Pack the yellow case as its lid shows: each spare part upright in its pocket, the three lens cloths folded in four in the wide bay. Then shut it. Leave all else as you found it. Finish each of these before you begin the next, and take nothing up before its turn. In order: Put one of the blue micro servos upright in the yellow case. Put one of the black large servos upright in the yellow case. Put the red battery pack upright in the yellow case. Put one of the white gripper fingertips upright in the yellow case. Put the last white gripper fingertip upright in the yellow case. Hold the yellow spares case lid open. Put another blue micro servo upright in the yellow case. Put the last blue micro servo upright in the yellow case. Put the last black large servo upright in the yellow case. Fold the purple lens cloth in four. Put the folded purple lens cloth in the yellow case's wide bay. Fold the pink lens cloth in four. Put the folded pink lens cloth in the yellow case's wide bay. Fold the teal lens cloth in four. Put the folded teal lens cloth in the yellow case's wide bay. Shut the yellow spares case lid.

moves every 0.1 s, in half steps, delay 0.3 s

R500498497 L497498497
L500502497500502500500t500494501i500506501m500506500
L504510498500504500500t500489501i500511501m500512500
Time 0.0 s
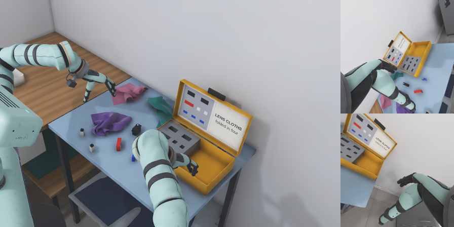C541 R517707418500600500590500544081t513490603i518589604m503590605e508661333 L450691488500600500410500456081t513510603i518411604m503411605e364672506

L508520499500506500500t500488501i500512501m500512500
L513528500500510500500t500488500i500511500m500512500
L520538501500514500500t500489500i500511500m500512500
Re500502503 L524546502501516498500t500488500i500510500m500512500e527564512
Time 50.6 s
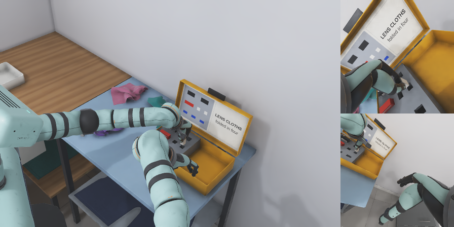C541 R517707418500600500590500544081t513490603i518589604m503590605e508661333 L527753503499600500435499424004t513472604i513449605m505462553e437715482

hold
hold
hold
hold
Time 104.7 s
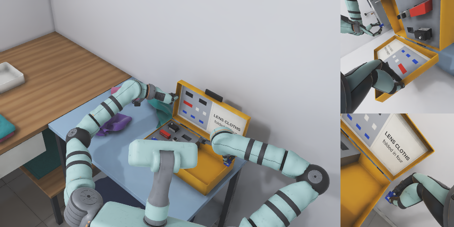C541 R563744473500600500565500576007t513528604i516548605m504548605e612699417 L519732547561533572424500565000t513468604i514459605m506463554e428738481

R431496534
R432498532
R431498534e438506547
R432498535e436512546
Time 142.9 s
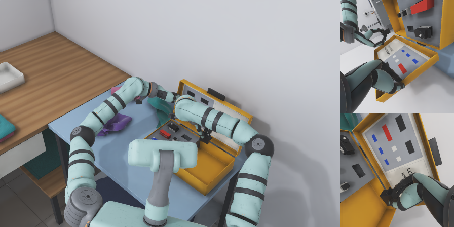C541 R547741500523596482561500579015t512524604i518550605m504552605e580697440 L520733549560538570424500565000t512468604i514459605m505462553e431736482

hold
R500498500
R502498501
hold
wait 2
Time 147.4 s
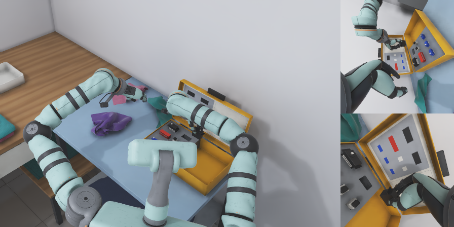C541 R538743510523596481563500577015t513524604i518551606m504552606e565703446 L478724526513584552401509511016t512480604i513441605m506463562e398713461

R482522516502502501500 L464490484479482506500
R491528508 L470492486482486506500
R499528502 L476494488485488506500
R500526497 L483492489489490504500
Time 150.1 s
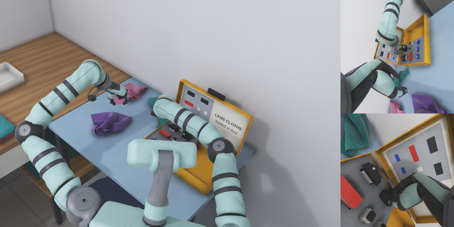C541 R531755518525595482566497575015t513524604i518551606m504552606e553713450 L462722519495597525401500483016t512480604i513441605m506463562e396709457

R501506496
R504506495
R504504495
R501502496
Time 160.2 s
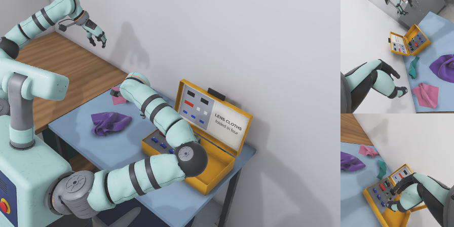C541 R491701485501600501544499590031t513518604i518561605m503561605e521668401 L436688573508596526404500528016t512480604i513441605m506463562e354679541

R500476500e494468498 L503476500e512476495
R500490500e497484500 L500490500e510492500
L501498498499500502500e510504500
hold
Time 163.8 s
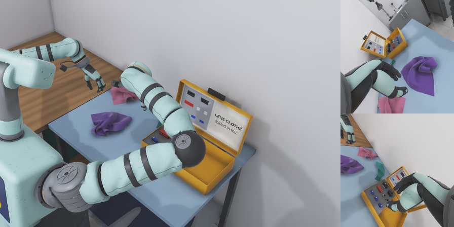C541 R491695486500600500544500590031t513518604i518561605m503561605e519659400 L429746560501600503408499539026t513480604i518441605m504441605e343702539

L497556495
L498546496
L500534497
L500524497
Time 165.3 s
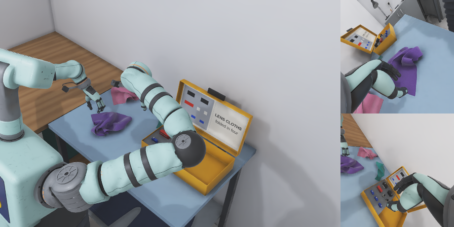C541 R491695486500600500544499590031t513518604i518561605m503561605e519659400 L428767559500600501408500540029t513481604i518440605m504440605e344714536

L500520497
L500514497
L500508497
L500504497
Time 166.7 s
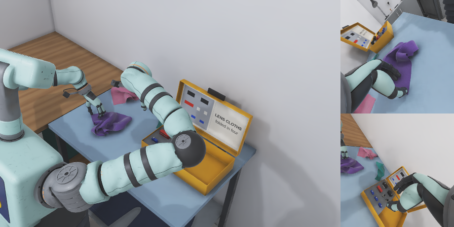C541 R491695486500600500544499590031t513518604i518561605m503561605e519659400 L428774559500600500408500540029t513481604i518440605m504440605e345718535

L501500498
hold
L500500497
L500502497
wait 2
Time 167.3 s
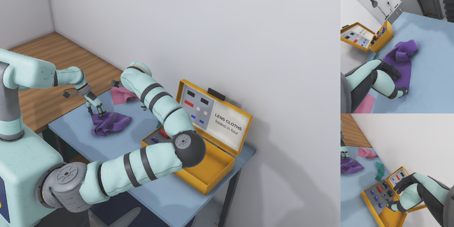C541 R491695486500600500544500590031t513518604i518561605m503561605e519659400 L428775559500600500408500540029t513482604i518440605m504440605e345718535

hold
Lt500497500i500503500m500503500
Lt500495500i500504500m500504500
Li500504500m500504500
Lt500496500i500504500m500504500
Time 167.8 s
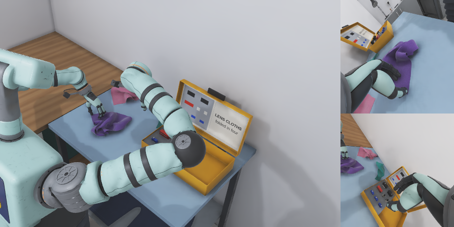C541 R491695486500600501544499590031t513518604i518561605m503561605e519659400 L428775559500600500408500540028t513482604i518440605m504441605e346719535

Lt500496500i500504500m500504500
Li500504500m500504500
Lt500496500i500504500m500505500
Lt500496500i500504500m500505500
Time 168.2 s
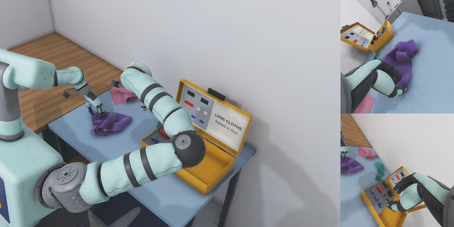C541 R491695486500600501544499590031t513518604i518561605m503561605e519659400 L428775559500600500408500540017t513476604i517446605m504447605e346719535

Lt500496500i500504500m500505500
Lt500496500i500505500m500505500
Lt500496500i500505500m500505500
L497500497t500496500i500505500m500505500
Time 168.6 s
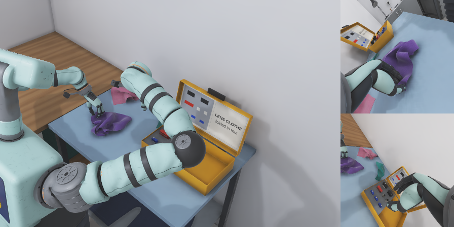C541 R491695486500600501544499590031t513518604i518561605m503561605e519659400 L428775559500600500408500540009t513473604i517450605m504452605e346719535

Lt500496500i500505500m500505500
L500500497t500496500i500505499m500505500
Lt500495500i500506499m500505500
Lt500497499i500503499m500501499
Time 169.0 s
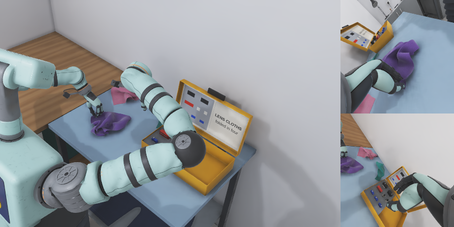C541 R491695486500600501544499590031t513518604i518561605m503561605e519659400 L428775559500600500408501540000t512469604i518456606m504458605e345719535

L498502499t501486495i499509497m500505497
Lt503476490i498516493m501508495
Lt504471486i498520490m501511494
hold
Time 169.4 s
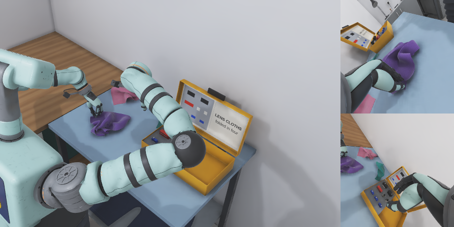C541 R491695486500600501544499590031t513518604i518561605m503561605e519659400 L428774559500600500408500540000t512469605i518457606m503459606e346719535

hold
Li498519490
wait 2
R501500496500502503500t500496500i500504500m500504500 L501492496
R502506491502502504500t500493500i500507500m500507500 L502484494
R503512487503502505500 L505472494
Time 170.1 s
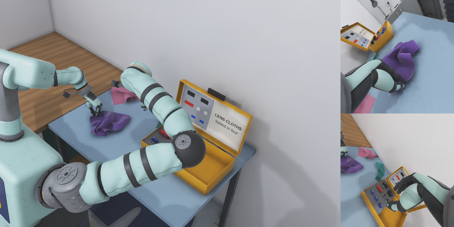C541 R491695486500600501544499590031t513518604i518561605m503561605e519659400 L428775559500600500408500540000t513468605i518457606m504460605e346719535

R507516482505502507500 L508460491
R509520479508504509500 L509450486
R511526478507506511500 L510442488
R510532475507506514500 L513434487
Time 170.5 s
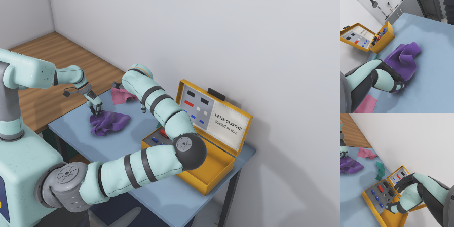C541 R492697484497600502546500589043t513512604i518567605m503567605e520661397 L429771558500600500408500540000t513468605i518457606m504460606e345716536

R513536472509506515500 L515426484
R514538470510506513500 L515424481500498500500
R514538470510508513500 L515424479500496500500
R511536470510508516500 L513426477500494500500
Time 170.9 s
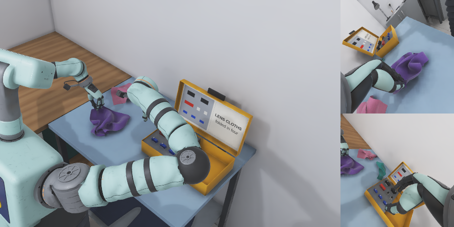C541 R494705479487599509550498587044t513511604i518567605m503568605e522667387 L432756555500600500408500540000t513468605i518458606m504460606e345709538

R511536470510506516500 L513428475500492500500
R514538470509506515500 L511428470500488500500
R514538470509506515500 L512428466498484499500
R513538472509508515500 L512430463497480500500
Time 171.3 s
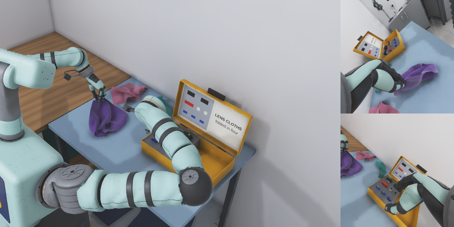C541 R497713474478596517554498584044t513511604i518567605m503568605e522672376 L435741551500600501407500536000t513468605i518457606m504460606e345701539

R513538472510508513500 L512432460499478502500
R513538472511508515500 L510432459500476500500
R513538472510506516500 L509432458500476500500
R512534473507506514500 L509432458498476499500
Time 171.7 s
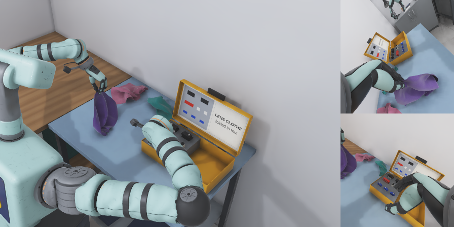C541 R500722468468591525559498581044t513511604i518567605m503568605e520675366 L438726544500600500403500523000t513468605i518458606m504460606e345692540

R511528478507506511500 L510434459498476499500
R507524482506504508500 L510436459500476500500
R506520487505504507500 L511438458500476500500
R503514490505504507500 L514442457498476499500
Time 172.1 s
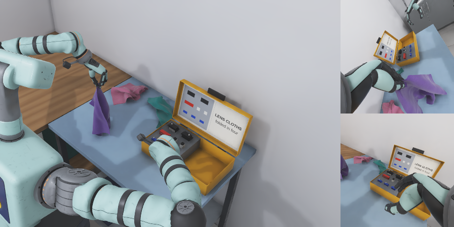C541 R503731462459585534563500577044t513511604i518567605m503568605e517676358 L441710534500600500400500502000t513468605i518458606m504460606e347683540

R502508491503502505500 L518450456498476499500
R499502494 L522458454500474500500
L525464453500472500500
L528472450500472500500
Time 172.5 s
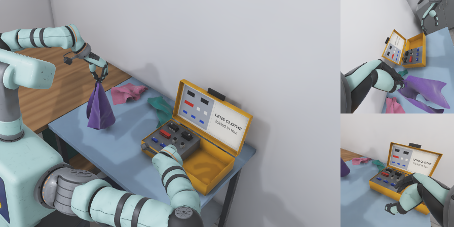C541 R504734460456582538565500576044t513511604i518567605m503568605e516676356 L445698525500600500401500484000t513468605i518457606m504460606e352673539

L529476449500472500500
L531480450498470499500
L531482450500470497500
L530484454501474498500
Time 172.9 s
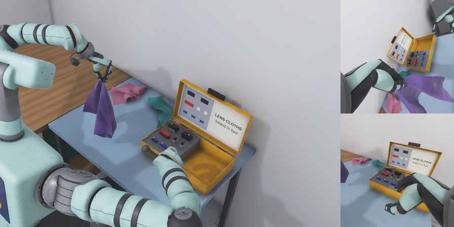C541 R504735460456582537565500576044t513511604i518567605m503568605e516676356 L451692514499600500407499463000t512467605i518458606m504460606e364664537

L525486461500478500500
L519488467500480500500
L514488473500484500500
L509490479500488500500
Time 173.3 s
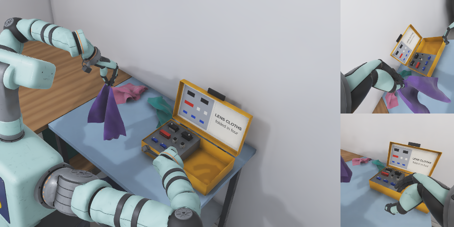C541 R504735460456582537565500576044t513511604i518567605m503568605e516676356 L458689505500600500416500447000t512467605i518458606m504460606e376654532

L506494487501492498500
L501496493
hold
L497496500498500499500
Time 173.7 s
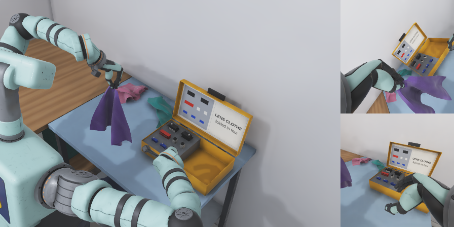C541 R504735460456582538565500576044t513511604i518567605m503568605e516676356 L461688500499600500422500437000t512467605i518458606m504460606e382649527

hold
hold
L496498499
hold
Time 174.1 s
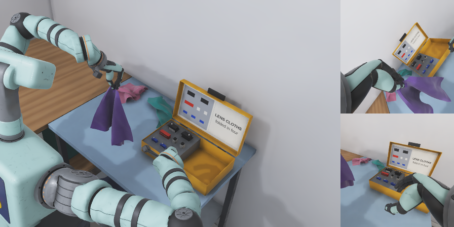C541 R504735460456582537565500576044t513511604i518567605m503568605e516676356 L462687500500600500423500436000t512467605i518458606m504460606e382649527

R494498501
hold
hold
hold
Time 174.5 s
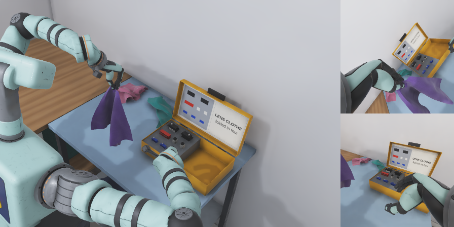C541 R504735460456582538565500576044t513511604i518567605m503568605e516677356 L462688499500600500423500437000t512467605i518458606m504460606e382649527

hold
hold
hold
hold
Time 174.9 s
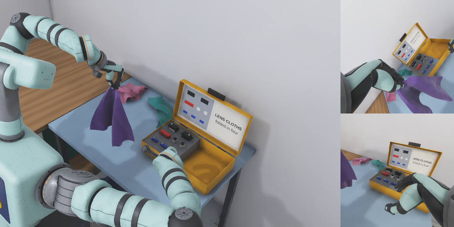C541 R504735460456582538565500576044t513511604i518567605m503568605e516677356 L462688499500600500423500437000t512467605i518458606m504460606e382649527

hold
hold
hold
hold
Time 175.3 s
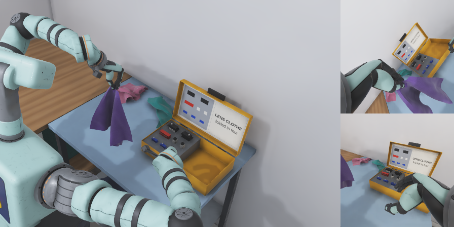C541 R504735460456582538565500576044t513511604i518567605m503568605e516677356 L462688499500600500423500437000t512467605i518458606m504460606e382649527

hold
hold
hold
hold
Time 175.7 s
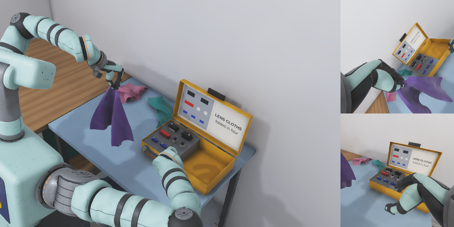C541 R504735460456582538565500576044t513511604i518567605m503568605e516677356 L462688499500600500423500437000t512467605i518458606m504460606e382649527

hold
hold
hold
hold
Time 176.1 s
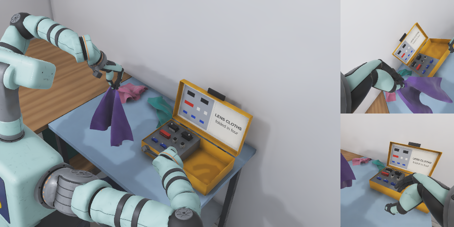C541 R504735460456582538565500576044t513511604i518567605m503568605e516677356 L462688499500600500423500437000t512467605i518458606m504460606e382649527

hold
hold
hold
hold
hold
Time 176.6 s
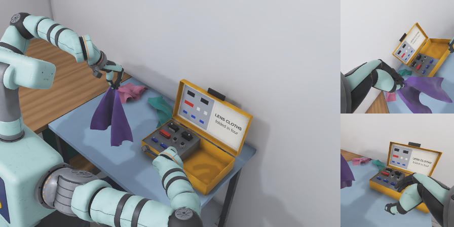C541 R504735460456582538565500576044t513511604i518567605m503568605e516677356 L462688499500600500423500437000t512467605i518458606m504460606e382649527

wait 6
R493496505500500503500t500503500i500497500m500496500
R490494510501502508500t500507499m500499500
R485492516504502514500t500503500i500499500m500499500
R479492519506502518500t500504500i500498500m500499500
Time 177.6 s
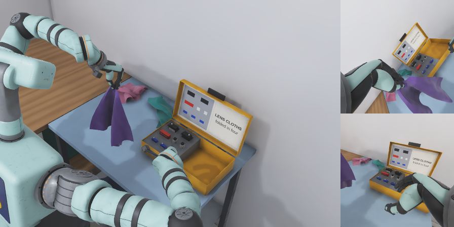C541 R503735461454581538565501576041t513512604i518566605m503566605e517677356 L462688499500600500423500437000t512467605i518458606m504460606e382649527

R475492524507502524500t501510499i500493500m500496500
R472490528507504526500t500501500i500499500m501500500
R470488530508504528500t500496500m500499500
R470490530507504529500
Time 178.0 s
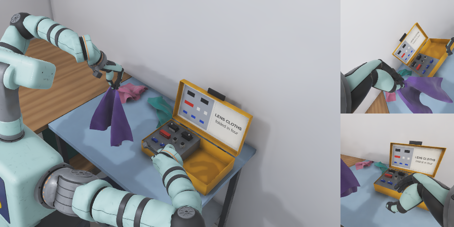C541 R498733466443571542566509575030t513520604i518561605m503564605e519679359 L462688499500600500423500437000t512467605i518458606m504460606e382649527

R470490530507504529500
R470490530508504528500
R473492527507502524500
R478492521505502519500
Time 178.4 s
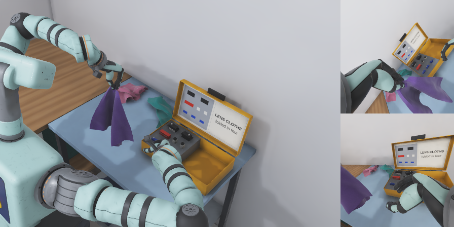C541 R493731472432557546565518574036t513515604i518564605m503564605e521684364 L462688499500600500423500437000t512467605i518458606m504460606e382649527

R482492516506502515500
R485494511504502511500
hold
hold
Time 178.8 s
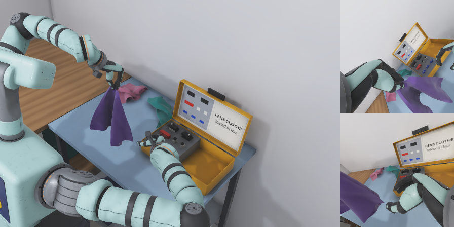C541 R488730477425543550563525574037t513515604i518564605m503564605e523689368 L462688500500600500423500437000t512467605i518458606m504460606e382649527

hold
hold
hold
hold
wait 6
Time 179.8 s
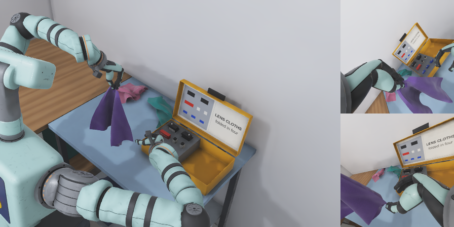C541 R487729478424541550563526573037t513515604i518564605m503564605e523690369 L462688499500600500423500437000t512467605i518458606m504460606e382649527

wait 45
R494498501
R489500504
R482504509
R475510515
R469514519
R466514519502500501500e503540525
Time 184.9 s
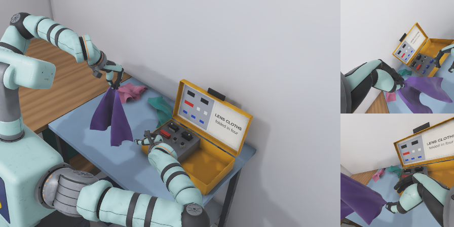C541 R485731479424541550563526573037t513515604i518564605m503564605e523692370 L462688499500600500423500437000t512467605i518458606m504460606e382649527

R466512519e500538528
R472510516
R481506510
R488502505
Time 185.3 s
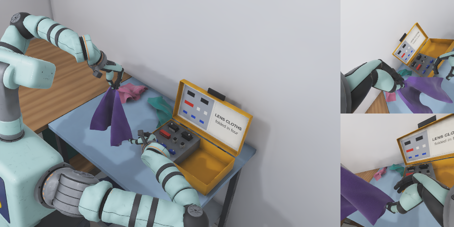C541 R479734483424540550562526574037t513515604i518564605m503564605e524701375 L462687500500600500423500437000t512467605i518458606m504460606e382649527

hold
hold
R498496499
hold
